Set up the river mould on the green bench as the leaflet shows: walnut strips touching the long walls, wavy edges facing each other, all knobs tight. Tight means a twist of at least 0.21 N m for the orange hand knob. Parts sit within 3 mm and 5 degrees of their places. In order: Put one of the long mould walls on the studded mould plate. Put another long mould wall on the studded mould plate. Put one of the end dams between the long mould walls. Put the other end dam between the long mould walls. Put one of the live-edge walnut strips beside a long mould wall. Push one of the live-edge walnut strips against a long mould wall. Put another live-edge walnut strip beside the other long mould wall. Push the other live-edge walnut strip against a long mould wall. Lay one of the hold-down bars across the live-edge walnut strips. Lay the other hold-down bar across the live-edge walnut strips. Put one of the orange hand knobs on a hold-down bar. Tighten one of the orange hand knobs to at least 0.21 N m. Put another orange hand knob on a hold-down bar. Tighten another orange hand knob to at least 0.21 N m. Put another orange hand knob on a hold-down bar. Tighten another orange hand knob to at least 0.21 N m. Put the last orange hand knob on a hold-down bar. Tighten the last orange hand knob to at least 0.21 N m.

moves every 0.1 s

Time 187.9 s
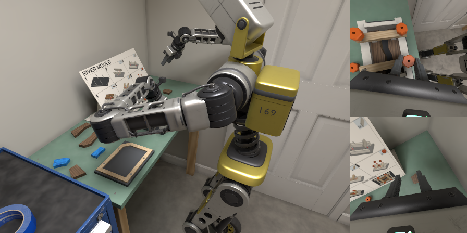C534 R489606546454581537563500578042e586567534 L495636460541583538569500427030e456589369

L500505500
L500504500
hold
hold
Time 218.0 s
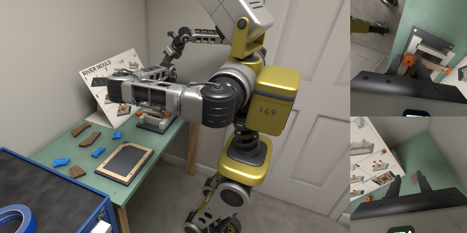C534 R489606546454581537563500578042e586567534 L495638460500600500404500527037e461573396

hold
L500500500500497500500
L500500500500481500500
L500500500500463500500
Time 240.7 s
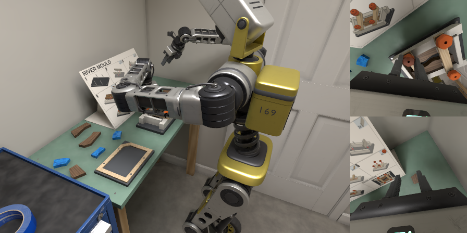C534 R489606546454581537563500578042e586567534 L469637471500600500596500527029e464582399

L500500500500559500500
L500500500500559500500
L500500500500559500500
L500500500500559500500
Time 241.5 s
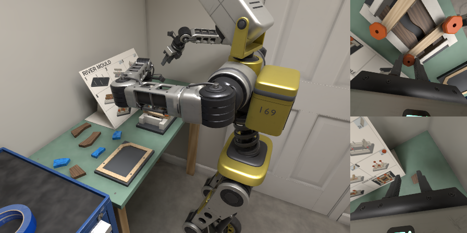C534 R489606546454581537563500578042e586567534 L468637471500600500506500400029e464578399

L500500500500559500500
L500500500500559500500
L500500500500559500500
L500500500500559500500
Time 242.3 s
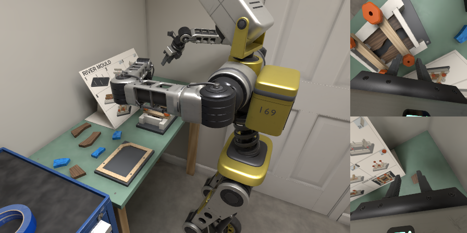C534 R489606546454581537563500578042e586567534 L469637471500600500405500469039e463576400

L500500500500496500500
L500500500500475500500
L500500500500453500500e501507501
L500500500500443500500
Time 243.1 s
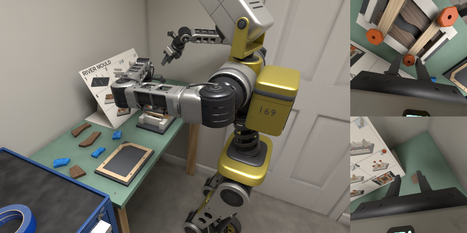C534 R489606546454581537563500578042e586567534 L468637471500600500512500401038e464579399

L501500500500442500500
L501500500500441500500
L500500500500441500500
L499500500500442500500
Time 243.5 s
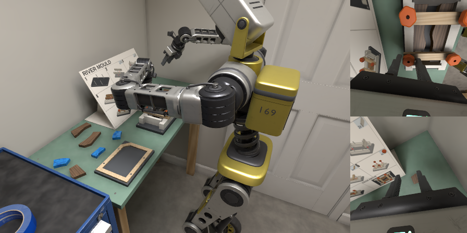C534 R489606546454581537563500578042e586567534 L469637471500600500585500447038e464580399

L500500500500442500500
L500500500500441500500
L500500500500441500500
L500500500500441500500
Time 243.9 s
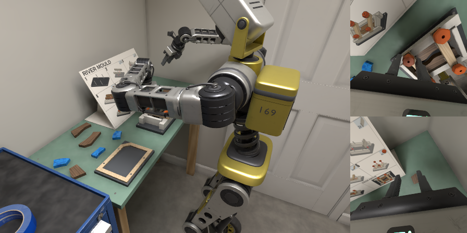C534 R489606546454581537563500578042e586567534 L469637471500600500594500533038e464582399

L500500500500441500500
L500500500500442500500
L500500500500442500500e502508500
L500500500499441500500
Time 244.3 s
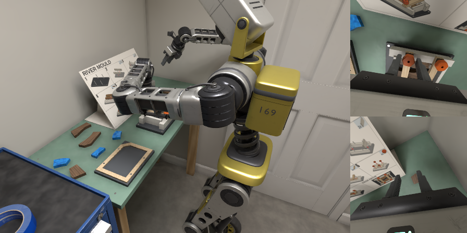C534 R489606546454581537563500578042e586567534 L469637471500600500534500594038e465585399

L500500500499441500500
L500501500500441500500
L500500500500442501500
L500500500500442500500
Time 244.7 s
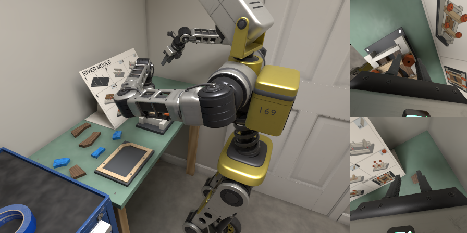C534 R489606546454581537563500578042e586567534 L468637471500600500448500585038e466587399

L501500500500445500462
L500500500500466500500
L500500500500488500500
hold
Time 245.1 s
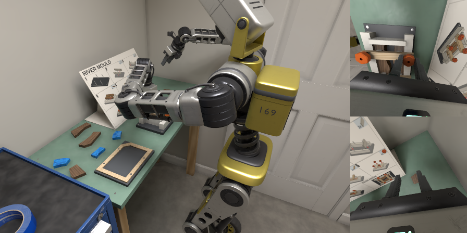C534 R489606546454581537563500578042e586567534 L469637471500600500417500556029e466589399

hold
hold
L500500500500525500500
L500500500500550500500
L500500500500558500500
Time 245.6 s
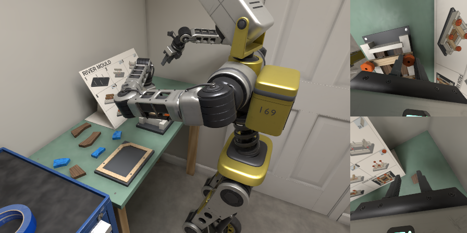C534 R489606546454581537563500578042e586567534 L469637471500600500444500583029e466588399

L500500500500559500500
L500500500500559500500
L500500500500559500500
L500500500500559500500
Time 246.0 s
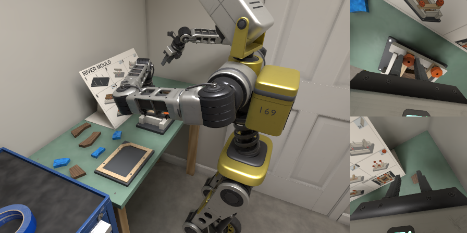C534 R489606546454581537563500578042e586567534 L469637471500600500529500596029e465584399

L500500500500558500500
L500500500500558500500
L500500500500559500500e500499500
L500500500500559500500
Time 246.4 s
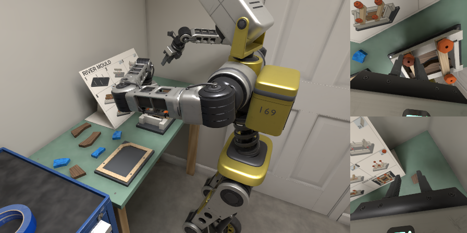C534 R489606546454581537563500578042e586567534 L469637471500600500593500538029e464583399

L500500500500559500500
L500500500500559500500
L500500500500559500500
L500500500500559500500
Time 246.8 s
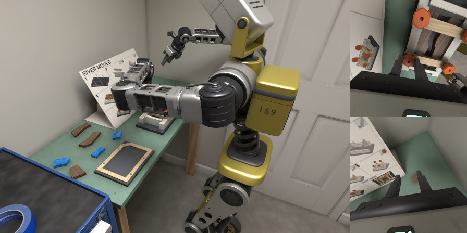C534 R489606546454581537563500578042e586567534 L469637471500600500587500451029e464581399

L500500500500558500500
L500500500500558500500
L500500500500559500500
L500500500500559500500
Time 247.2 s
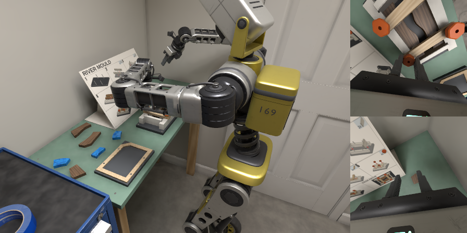C534 R489606546454581537563500578042e586567534 L469638471500600500517500401029e464579399

L500500500500559500500
L500500500500559500500
L500500500500559500500
L500500500500558500500
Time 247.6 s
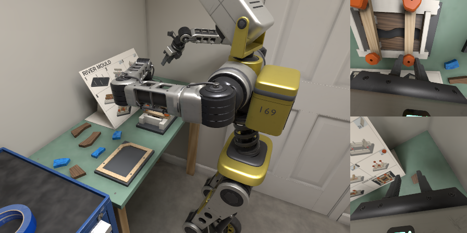C534 R489606546454581537563500578042e586567534 L469638471500600500434500425029e464577400

L500500500500554500500
L500500500500534500500
L500500500500512500510
L500500500500502500509
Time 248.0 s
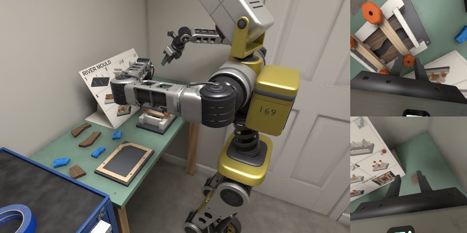C534 R489606546454581537563500578042e586567534 L469638471500600500405500468040e463577400

hold
hold
L500500500500496500500
L500500500500475500500
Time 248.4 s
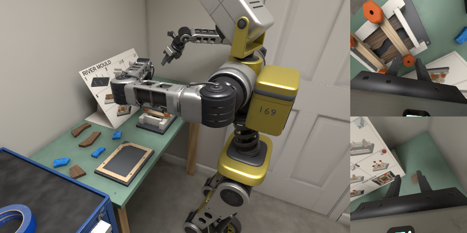C534 R489606546454581537563500578042e586567534 L469638471500600500408500462038e463577400

L500500500500453500500
L500500500500443500500
L500500500500442500500e501507501
L500500500500442500500
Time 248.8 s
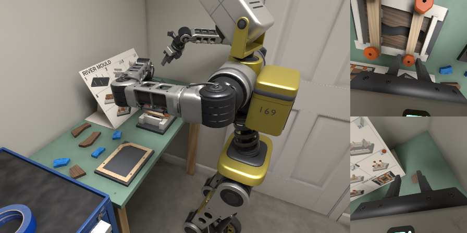C534 R489606546454581537563500578042e586567534 L469638471500600500468500405038e464578400

L500500500500441500500
L500500500500441500500
L500500500500441500500
L500500500500441500500
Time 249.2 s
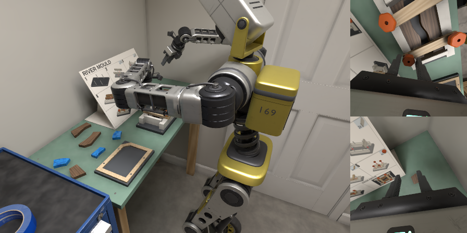C534 R489606546454581537563500578042e586567534 L468638471500600500554500416038e464580400

L500500500500442500500
L500500500500442500500
L500500500500441500500
L500500500500441501500
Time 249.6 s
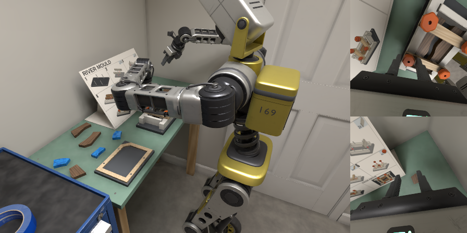C534 R489606546454581537563500578042e586567534 L468638471500600500599500489038e464581399

L500500500500441501500
L501500500500442500500
L500500500500442500500
L500500500500441500500
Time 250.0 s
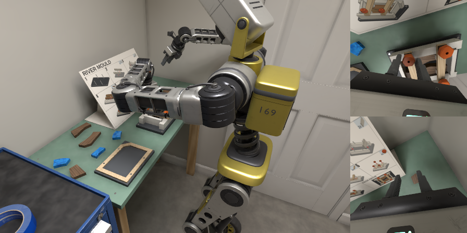C534 R489606546454581537563500578042e586567534 L468637471500600500571500570038e464583399

L500500500500441500500
L500500500500441500500e502508500
L500500500500441500500
L500500500500442500500
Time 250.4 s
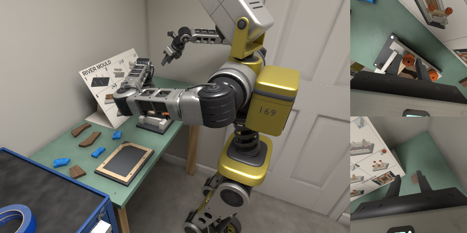C534 R489606546454581537563500578042e586567534 L469637471500600500489500599038e465586399

L500500500500442500500
L500500500500441500500
L501501500500445500462
L500500500500466500500
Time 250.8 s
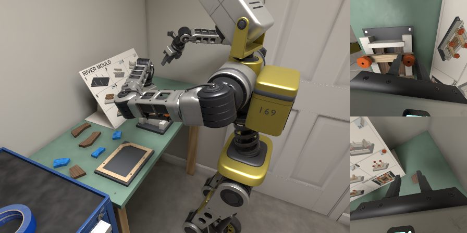C534 R489606546454581537563500578042e586567534 L469638471500600500420500560030e466589399

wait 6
L500499500
hold
hold
L500499500500524500500
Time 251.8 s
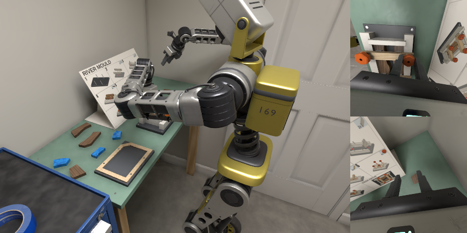C534 R489606546454581537563500578042e586567534 L469638471500600500418500557029e466589399

L500499500500549500500
L500499500500558500500
L500499500500559500500
L500499500500559500500
